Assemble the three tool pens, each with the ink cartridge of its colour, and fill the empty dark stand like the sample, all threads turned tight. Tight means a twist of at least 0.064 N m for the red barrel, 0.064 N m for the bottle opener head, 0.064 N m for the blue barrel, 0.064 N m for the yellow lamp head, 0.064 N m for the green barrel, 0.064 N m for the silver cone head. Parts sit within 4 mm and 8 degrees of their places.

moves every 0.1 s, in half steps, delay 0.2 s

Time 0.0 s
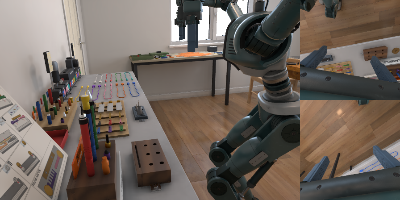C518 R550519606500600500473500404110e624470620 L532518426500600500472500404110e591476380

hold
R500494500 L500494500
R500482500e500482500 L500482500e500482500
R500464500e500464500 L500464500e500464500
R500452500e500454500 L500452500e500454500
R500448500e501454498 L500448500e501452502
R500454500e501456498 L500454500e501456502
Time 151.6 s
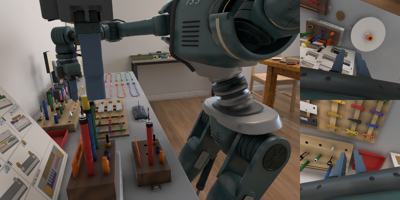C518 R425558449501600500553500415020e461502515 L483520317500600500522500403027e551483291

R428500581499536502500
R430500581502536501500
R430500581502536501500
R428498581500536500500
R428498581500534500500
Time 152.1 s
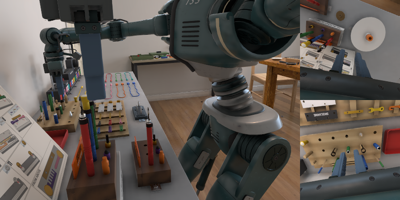C518 R407558469501600500524500403020e463502519 L483520317500600500522500403027e551483291

R431500575501534502500
R444500560501528502500
R460498544501520502500
R479498523
hold
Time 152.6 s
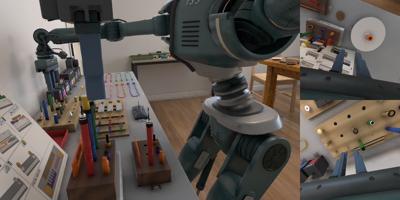C518 R391558489501600500495500400020e461501515 L483520317500600500522500403027e551483291

R498500499500500500500
hold
hold
hold
hold
R502514501
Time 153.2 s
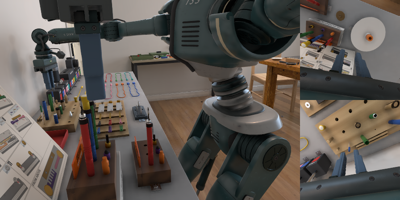C518 R389558490500600500493500400020e460501513 L483520317500600500522500403027e551483291

R503528503
R503536503
R502534501
R500526500
R500518500
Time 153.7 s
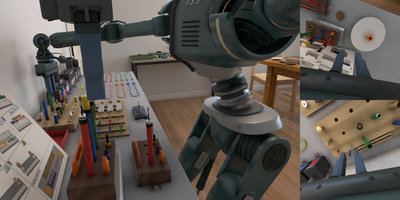C518 R389564491500600500493500400020e460503514 L483520317500600500522500403027e551483291

R500510500
hold
R500502500
R500502500500500500480
hold
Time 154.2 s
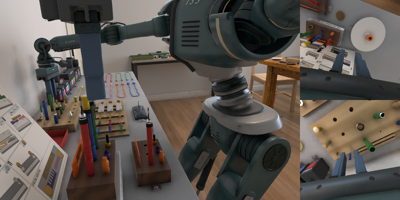C518 R389567491500600500493500400020e460505513 L483520317500600500522500403027e551483291

hold
hold
hold
hold
hold
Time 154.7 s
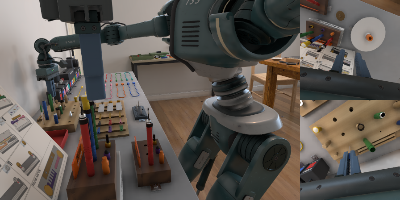C518 R389568491500600500493500400005e460505513 L483520317500600500522500403027e551483291

hold
R500474500
R501446498
R502418494
R506404487
R513402471e499452502 Le500502500
R523412453
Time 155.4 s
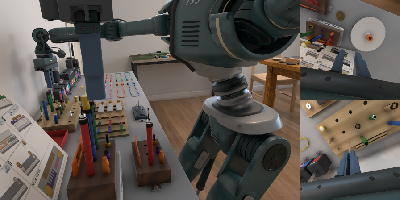C518 R390552489500600500493500400005e460499515 L483520317500600500522500403027e551483291

R531432432
R535452417
R538476407
R542492402500500500500
R542506402
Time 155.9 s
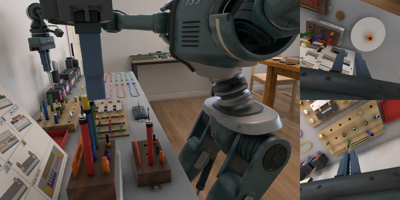C518 R397536473500600500493500400005e460492513 L483520317500600500522500403027e551483291

R541518406500500500500
R537540413
R532558428
R520562454
R508552480
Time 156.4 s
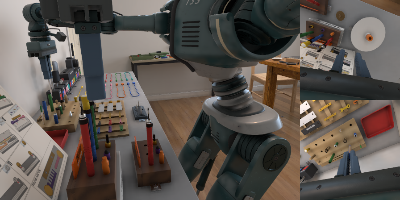C518 R407541448500600500492500400005e456493505 L483520317500600500522500403027e551483291

R502530494
hold
hold
R501504498
R501512498
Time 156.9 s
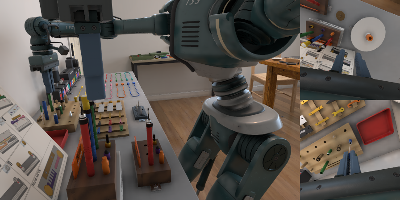C518 R409550443500600500492500400005e455498503 L483520317500600500522500403027e551483291

R501520498
R501522498
R500524500
R500522500
R500520500
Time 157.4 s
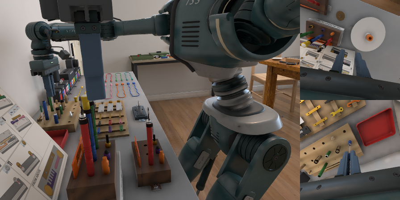C518 R409554443500600500492500400005e455500502 L483520317500600500522500403027e551483291

R500516500
R500514500
R500514500
R500518500
R500524500
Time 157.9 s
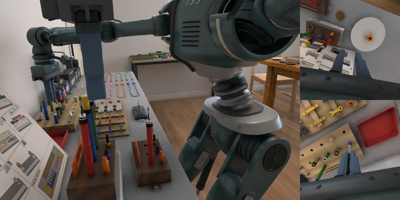C518 R409558443500600500492500400005e456502502 L483520317500600500522500403027e551483291

hold
hold
hold
R498502499
hold
hold
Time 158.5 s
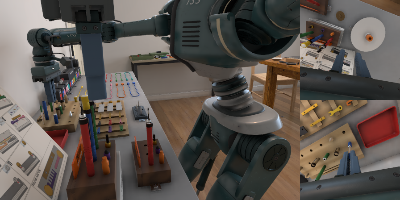C518 R409559443500600500492500400005e455502502 L483520317500600500522500403027e551483291

hold
R500500500500500500500
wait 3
R500500500500500500510
hold
hold
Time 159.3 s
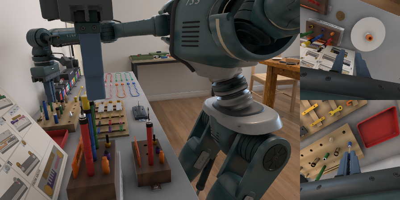C518 R409559443500600500492500400005e455502502 L483520317500600500522500403027e551483291

hold
hold
R500490500
R499476502
R499468502499500502500
R500470500499500502486
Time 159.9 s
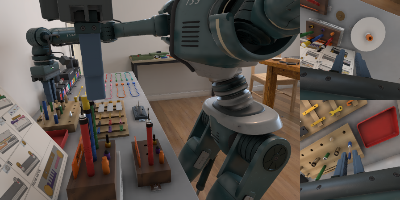C518 R409557443500600500492500400015e455502502 L483520317500600500522500403027e551483291

R500480500
R500490500
R500500500
R500506500
R500514500
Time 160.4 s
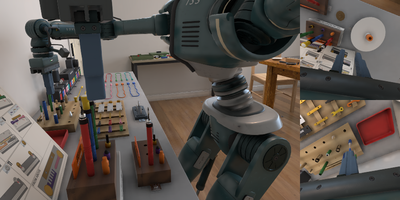C518 R409552443499600500492500400000e455499502 L483520317500600500522500403027e551483291

R500518500
R500524500
R501532502501500498500
R501540502
R501542504
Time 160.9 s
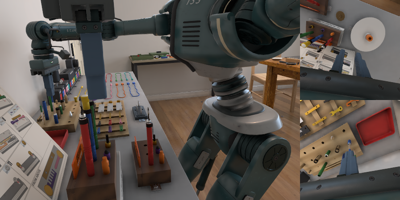C518 R409554443499600500492499400000e455500502 L483520317500600500522500403027e551483291

R501544502
R501544502
R501542502
R501542502
R501542502
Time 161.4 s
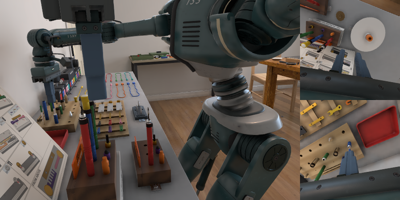C518 R409560443499600500492500400000e456503502 L483520317500600500522500403027e551483291

R501544502
R502538501
hold
hold
R503528505501500496523
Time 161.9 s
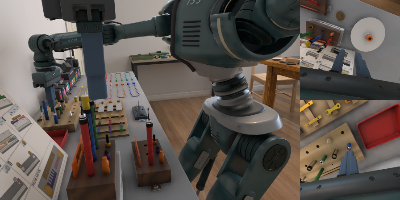C518 R409563443499600500492499400000e456505502 L483520317500600500522500403027e551483291

R503510505
R503490505501498498500
R501470502500490500500
R498456501500484500500
R486466511500480500500
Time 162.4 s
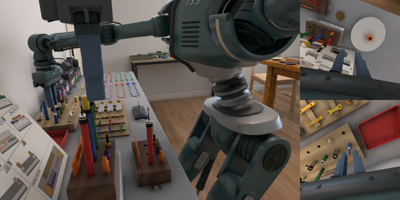C518 R409562443500600500494500400020e456504502 L482520317500600500522500403027e551483291

R470484522500478500500
R454500534500474500500
R448508541500470500500
R456510535500472500500
R467506526500480500500
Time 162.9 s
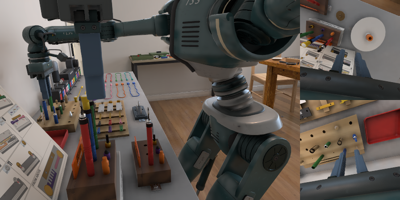C518 R402557449500600500515500401023e455501502 L483520317500600500522500403027e551483291

R481504513
hold
hold
hold
R502516501
R502534501500498500500
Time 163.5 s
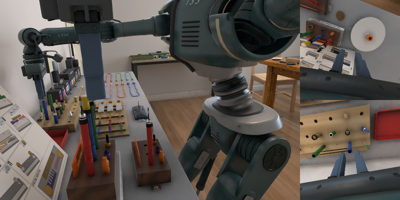C518 R396558453500600500527500404023e455502500 L483520317500600500522500403027e551483291

R499544502
R500540500500500500500
R500530500
R500520500
R500512500
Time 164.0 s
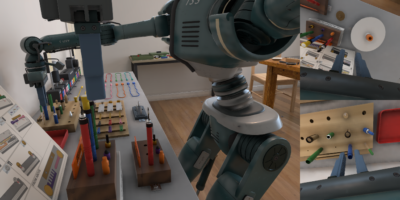C518 R396567454500600500527500404023e455506500 L483520317500600500522500403027e551483291

hold
hold
R500500500500500500477
hold
hold
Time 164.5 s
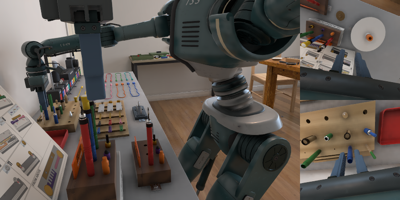C518 R396569454500600500527500404023e455506500 L483520317500600500522500403027e551483291

hold
hold
hold
R500478500500494500500
R500452500500486500500
R501428498500478500500
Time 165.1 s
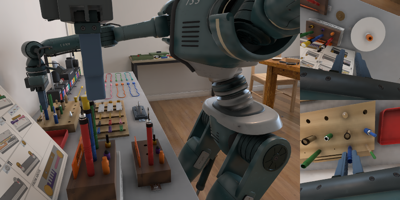C518 R396569454500600500527500404012e455506500 L483520317500600500522500403027e551483291

R505422497500476500500
R511438493500480500500
R519464487501484498500
R536486471501482498500
R552496459500480500500
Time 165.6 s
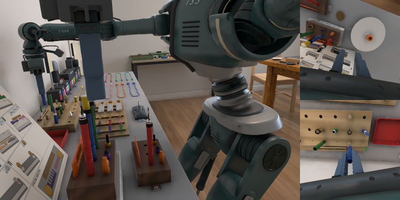C518 R397552453499600500543500410012e455499501 L483520317500600500522500403027e551483291

R551498461500480500500
R540500470500484500500
R522500482
R508500494501498498500
hold
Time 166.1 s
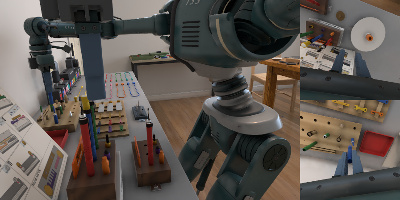C518 R408550444499600500558501418012e456499503 L483520317500600500522500403027e551483291

hold
R501516498
R499530496
R499538498
R500534500
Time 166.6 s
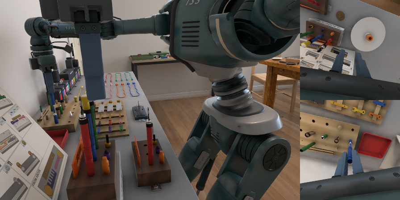C518 R409551443500600500559500419012e455499502 L483520317500600500522500403027e551483291

R502524501
R500512500
R498508499
R500510500
hold
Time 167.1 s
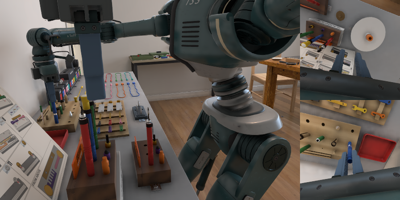C518 R409559443500600500558500419012e455502502 L483520317500600500522500403027e551483291

hold
hold
R500500500
R500494500500500500500
hold
hold
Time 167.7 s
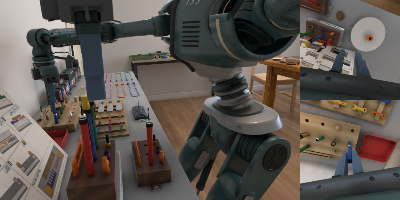C518 R409559443500600500559500419012e455502502 L483520317500600500522500403027e551483291

hold
R500498500
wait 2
R499500502
R499502504
hold
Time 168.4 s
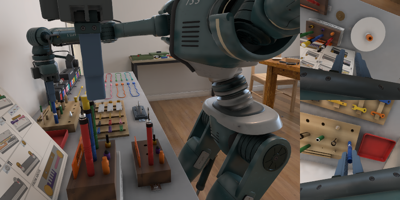C518 R409558443500600500559500419012e455502502 L483520317500600500522500403027e551483291

R501506502
R502508501
R500510500
R500508500
hold
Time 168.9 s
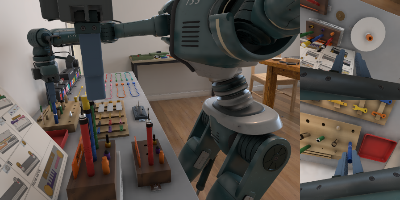C518 R409559443500600500559500419012e456502503 L483520317500600500522500403027e551483291

hold
R499510502500518500500
R499510502500542500500
R500510500500576500500
R500512500500602500500
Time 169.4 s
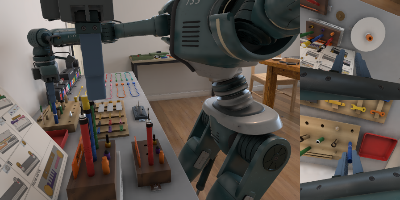C518 R409559443500600500551500414012e456503502 L483520317500600500522500403027e551483291

R499512502502612501500
R499510502502616501500e499500498
R499506502502616501500
R499506502499616502500
R499506502501616502500
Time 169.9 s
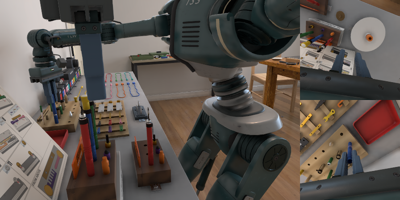C518 R409559443500600500460500408012e456503502 L483520317500600500522500403027e551483291

R499506502502616501500
R499506502502616501500
R499506502502614501500
R499506502502614501500
R499506502502616501500
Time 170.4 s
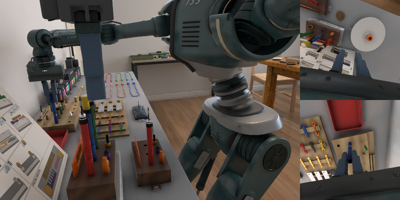C518 R409560443500600500400500500012e456504502 L483520317500600500522500403027e551483291

R499506502501616502500
R499506502501616502500
R499506502502616501500
R499506502502616501500
R499506502502616501500e500498500
